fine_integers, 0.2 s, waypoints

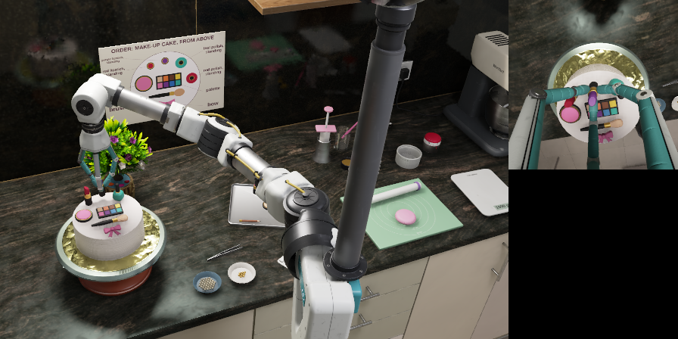R 573 -565 1212, 0 0 -100, -93 37 0, 13, tips 0 -13 199, 10 7 199, -12 7 199. Base. Camera 244 844 2395, -7 -78 -62, -100 5 5
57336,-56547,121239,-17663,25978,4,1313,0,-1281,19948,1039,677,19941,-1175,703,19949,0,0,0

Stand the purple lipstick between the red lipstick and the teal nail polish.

57338,-56566,119776,-17757,25875,-74,71,0,-982,19806,436,330,19741,-755,513,19792,5,-36,-1
